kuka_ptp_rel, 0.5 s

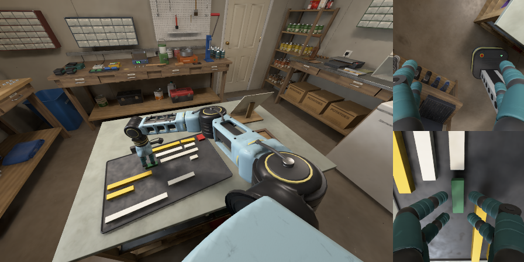R joints 75 34 -89 74 80 -80 -115, 552 -186 58, 0 0 -100, -91 40 0, 28, tips 19 -22 131, 19 22 131, -19 22 131, -19 -22 131. L joints 71 82 -46 108 -84 114 -64, 394 413 303, 0 0 -100, 0 -100 0, 112, tips 19 66 131, 19 -66 131, -19 -66 131, -19 66 131. Torso joints 727. Base. Head -47 42. Camera 111 -59 614, 50 -55 -67, -73 -68 0

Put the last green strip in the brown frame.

R: PTP_REL {A1 -0.31, A2 -0.33, A3 -0.05, A4 -0.66, A5 -0.06, A6 0.06, A7 -0.43}
R: GRIP(27.8)
L: PTP_REL {A1 -0.02, A2 -0.03, A3 -0.02, A4 -0.12, A5 -0.05, A6 -0.01, A7 -0.10}
